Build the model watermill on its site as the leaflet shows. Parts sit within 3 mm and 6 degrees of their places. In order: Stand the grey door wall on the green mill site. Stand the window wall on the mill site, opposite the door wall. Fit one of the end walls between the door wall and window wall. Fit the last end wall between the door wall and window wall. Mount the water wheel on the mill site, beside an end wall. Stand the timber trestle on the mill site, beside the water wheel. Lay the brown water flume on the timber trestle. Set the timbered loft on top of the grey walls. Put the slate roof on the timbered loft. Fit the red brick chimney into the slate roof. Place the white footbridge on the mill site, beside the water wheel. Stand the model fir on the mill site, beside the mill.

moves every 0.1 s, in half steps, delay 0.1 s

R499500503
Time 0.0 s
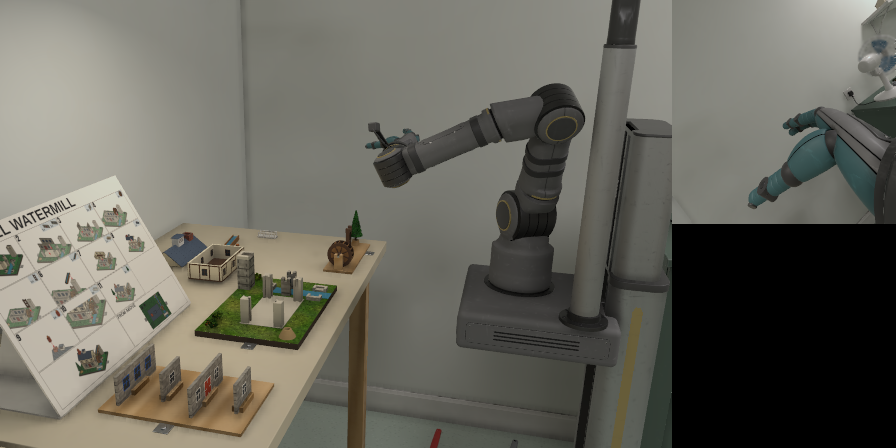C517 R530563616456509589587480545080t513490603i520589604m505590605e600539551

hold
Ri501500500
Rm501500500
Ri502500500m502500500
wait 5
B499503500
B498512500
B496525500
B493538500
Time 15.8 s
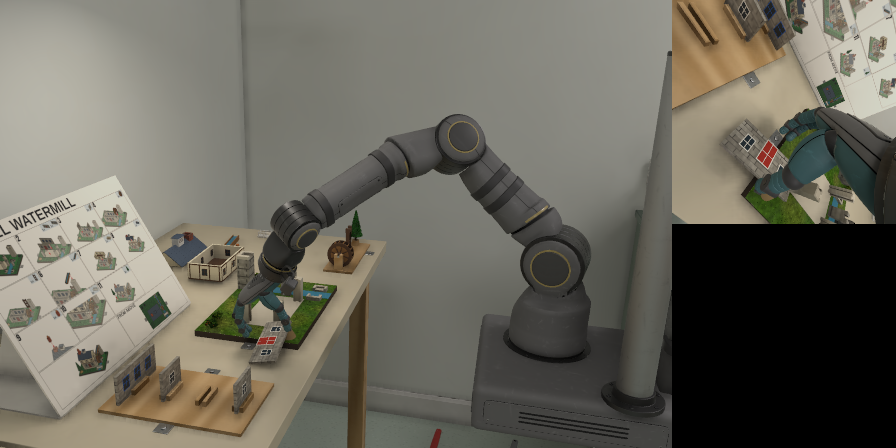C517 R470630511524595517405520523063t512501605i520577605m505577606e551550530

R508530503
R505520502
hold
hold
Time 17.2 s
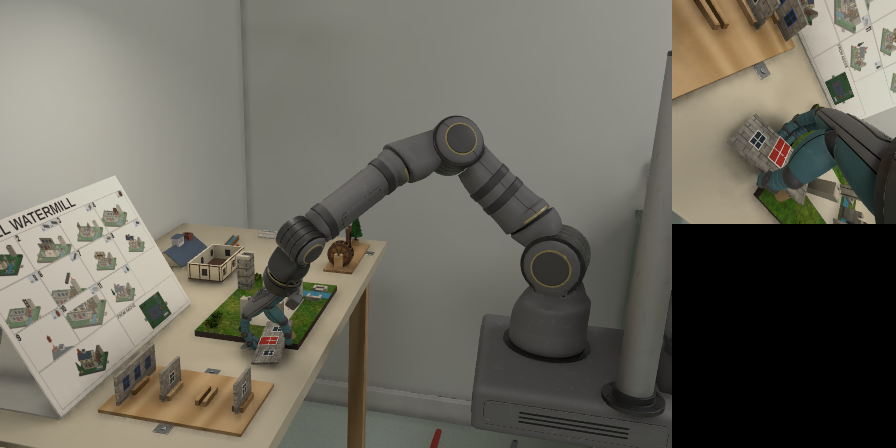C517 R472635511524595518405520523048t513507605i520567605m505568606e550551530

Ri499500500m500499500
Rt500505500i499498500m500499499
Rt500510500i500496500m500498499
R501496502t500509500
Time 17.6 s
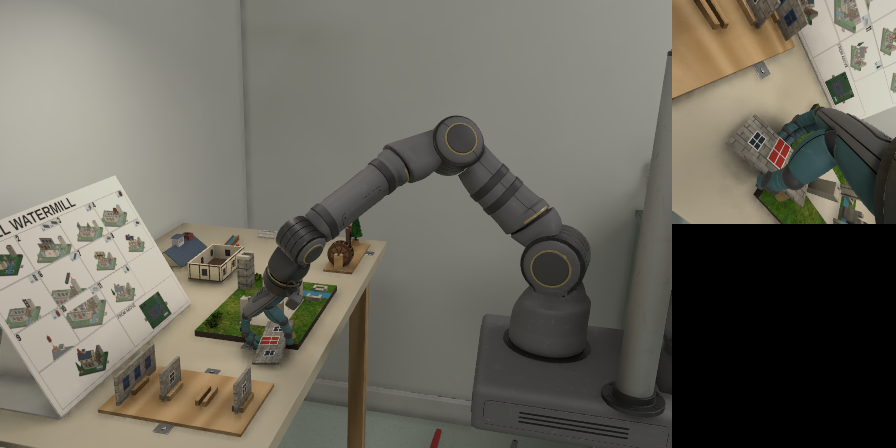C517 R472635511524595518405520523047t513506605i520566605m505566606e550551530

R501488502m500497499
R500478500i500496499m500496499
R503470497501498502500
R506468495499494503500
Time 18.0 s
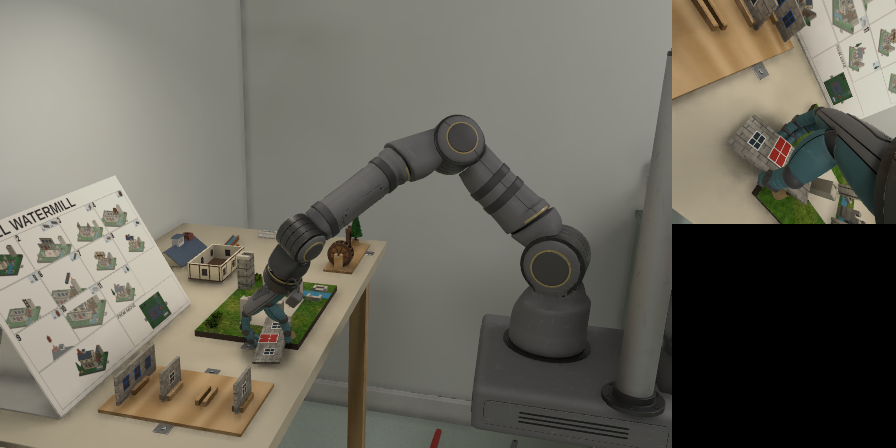C517 R472633511524596517405520523044t513508605i520565605m505565605e551550530

R513472490497482503500
R516478486495472504500t500507499i500496500m500497500
R517484484494464507500t500506499i500495500m500496500
R517488484493460508500e532484523
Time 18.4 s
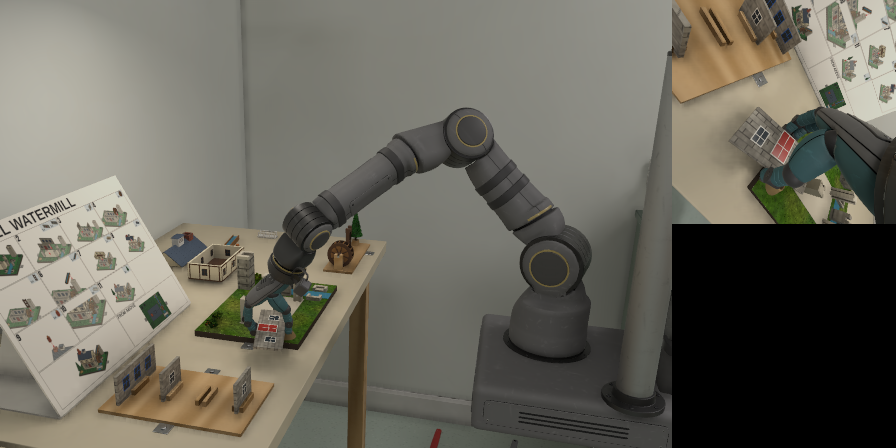C517 R473629510521596518403518514037t513512605i520563605m505562605e555547530

R516492486490458507500i499494500m500497500
R516494486490458507500t501506500
R516496486489458505500
R516496486491458504500t501507499
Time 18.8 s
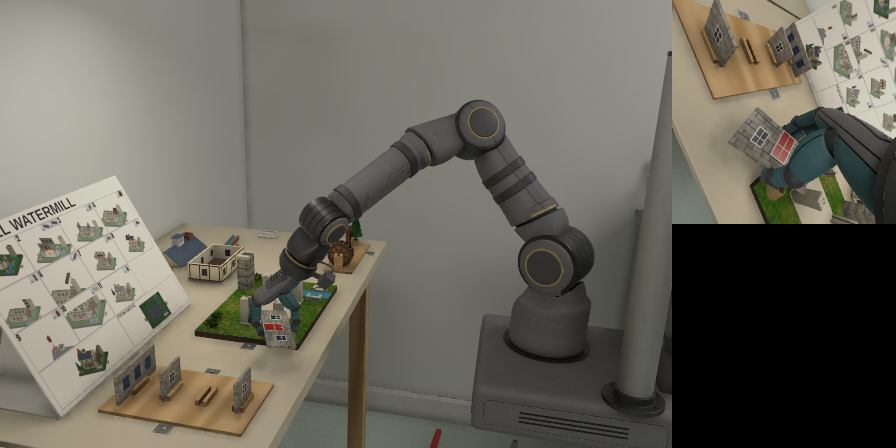C517 R476627507512598518402514489035t512512605i520561605m505559605e560544534

R516498486490456502500
R514498487488456503500
R516500486488458503500
R514500487488458503500
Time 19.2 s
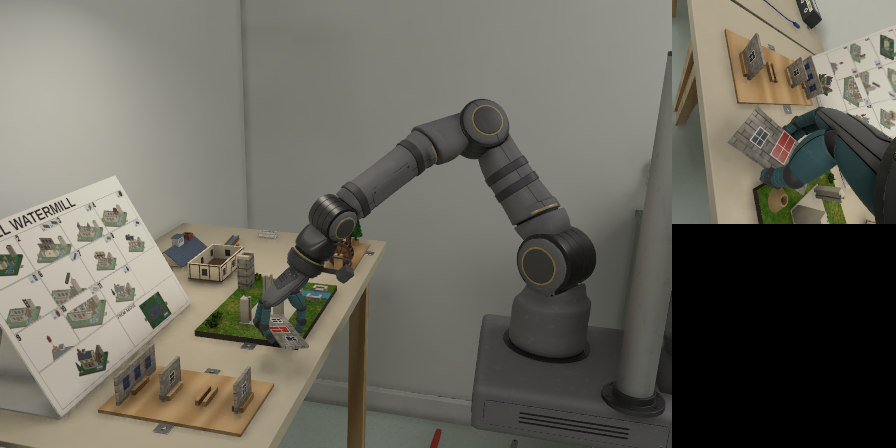C517 R478627504505599514408510463035t512512604i520561605m505558605e563545541

R514502487490458502500
R514502487489456500500
R514504487488456499500e492566565
R514506487488458499500e490572561
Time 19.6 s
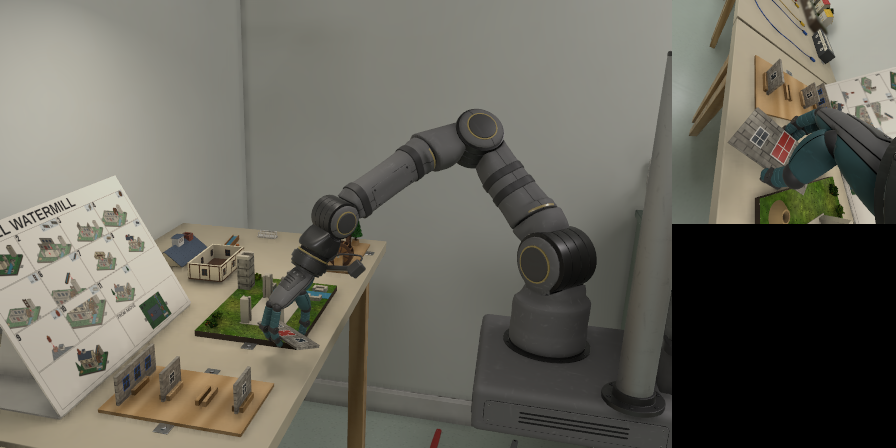C517 R481627501500600509420506440035t512512604i520561605m505558605e564552551

R516512486488460499500
R517518484490462498500
R515528484493472499500
R511534486496484500500
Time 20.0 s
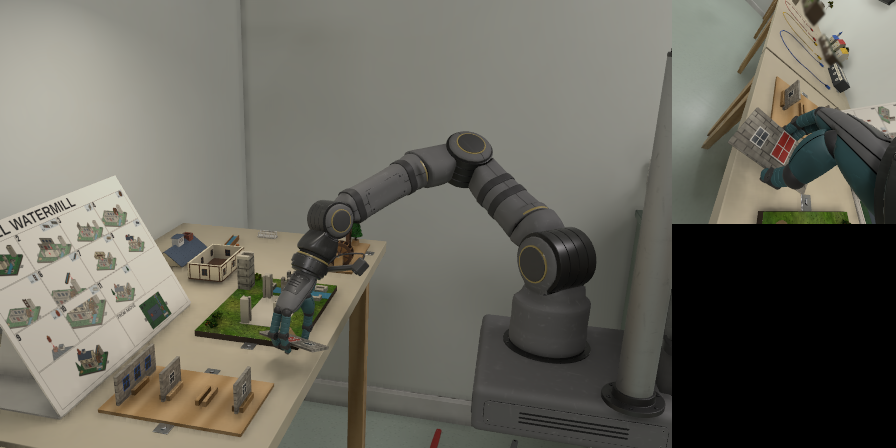C517 R483629498500600502437501422035t512512604i520561605m505558605e562564561

R507532492497494499500
R504526498
R501522502
R500520500
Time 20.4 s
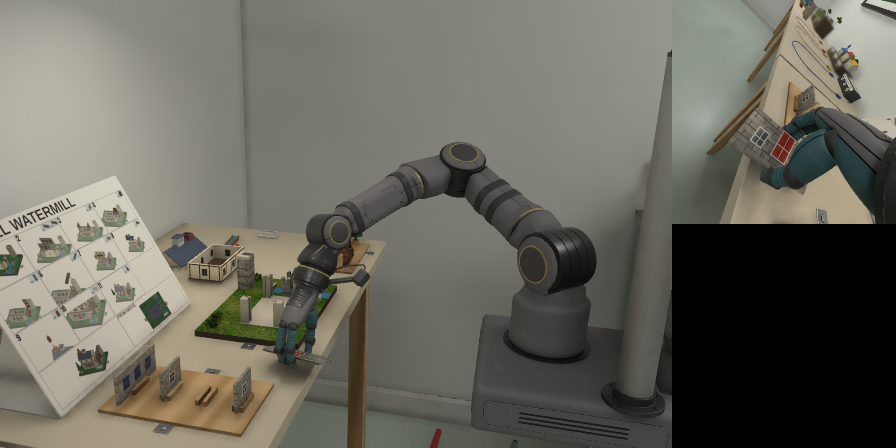C517 R485635497500600500443500418035t512512604i520561605m505558605e560568562

R500514500
hold
hold
hold
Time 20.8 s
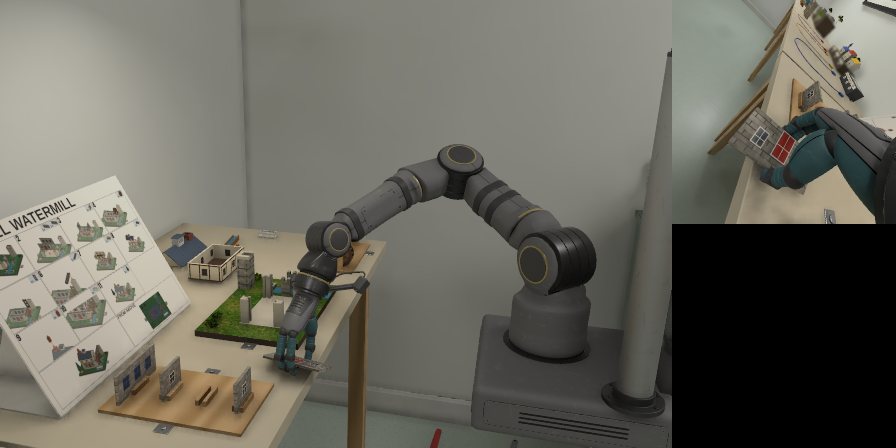C517 R485637497500600500443500418035t512512604i520561605m505558605e560569562

Rt501506500i500497500
Rt500502500i500499500
Rt500499500i500501500m500501500
Rt500499500i500501500m500502500
Rt500498500i500502500m500503500
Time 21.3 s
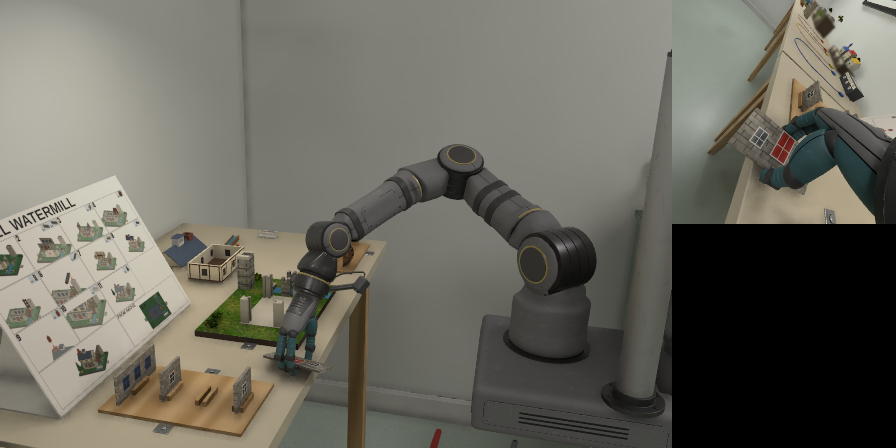C517 R485637497500600500443500418036t512511605i520562606m505558605e560569562

Rt500498500i500502500m500503500
Rt500495500i500507500m500507500
Rt500490500i500512500m500514501
Rt500493500m500513500
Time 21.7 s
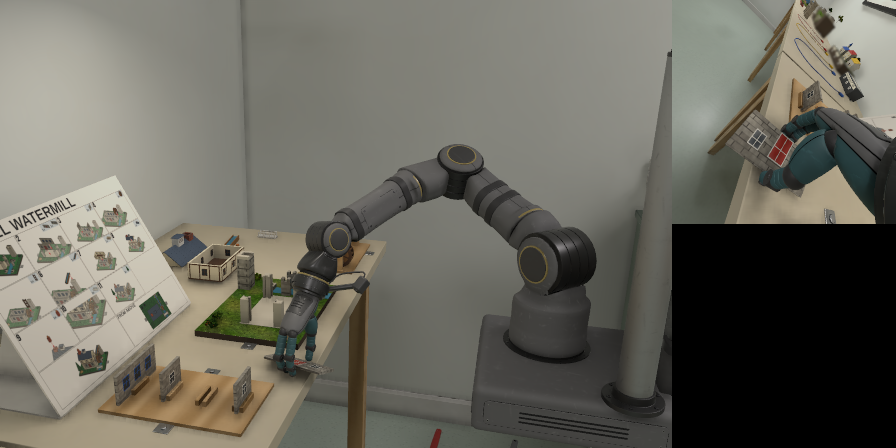C517 R485637497500600500443500418043t512508605i520565606m505563605e560569562

Rt501497500m500509500
R500498500
R500486500
R500474500
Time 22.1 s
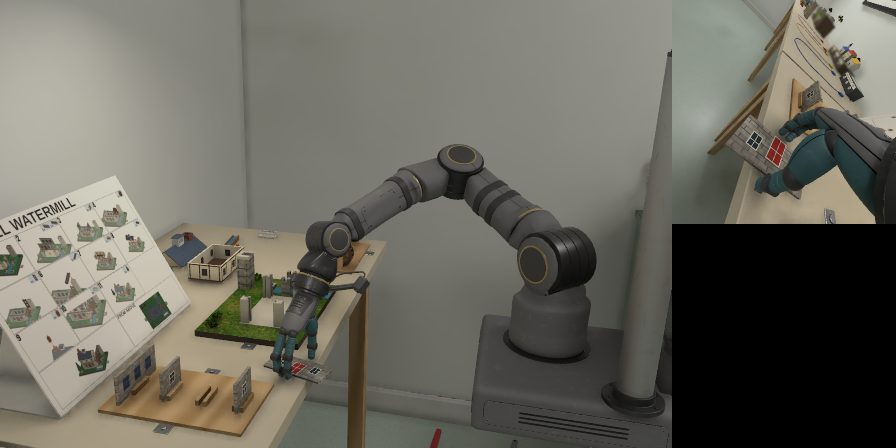C517 R485637497500600500443500418060t513502605i520575606m506575605e560569562

R501462502
R501458502
R500458500
R500466500
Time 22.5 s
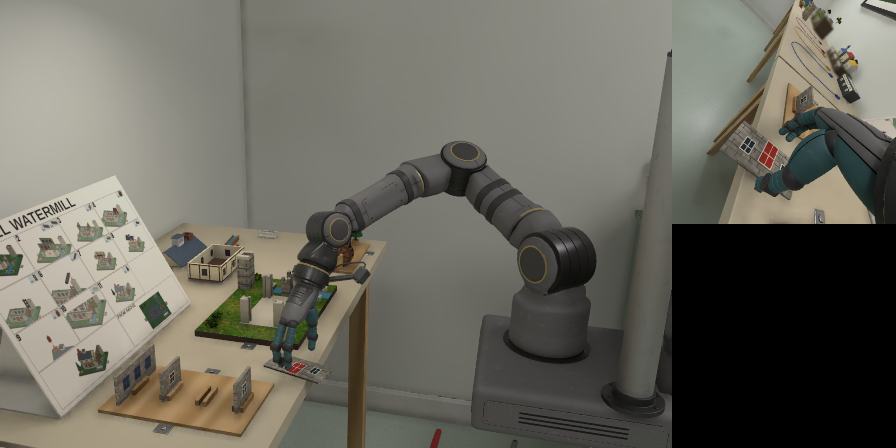C517 R485632496500600500443500418060t513502605i520575606m506576605e561567562

R498478501
hold
hold
R500498500
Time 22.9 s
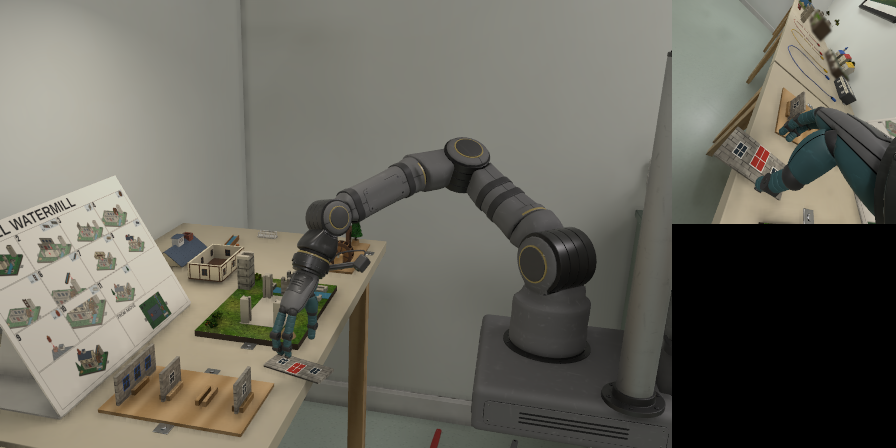C517 R485627497500600500443500418060t513502605i520575606m506576605e562566562

hold
R503496501
R506484504
R514468507
R529452511
R544446515e547482516
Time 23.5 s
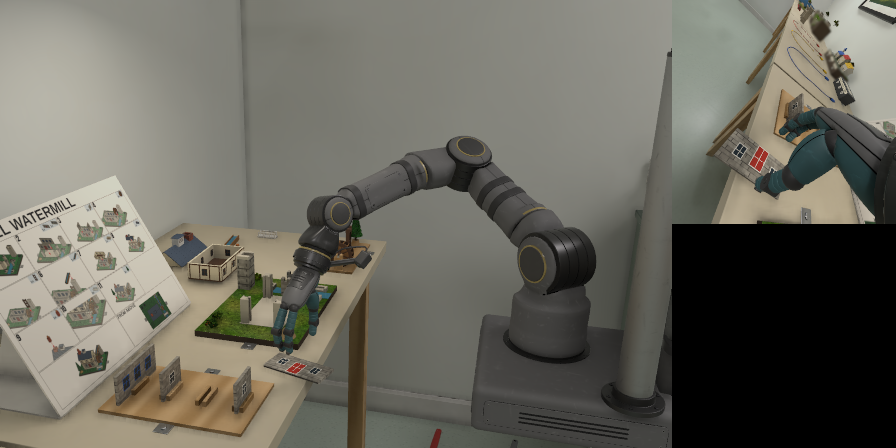C517 R486624497500600500443500418060t513502605i520575606m506576605e565564562

R547454516
R539466513500500500500
R523482507
R511492504
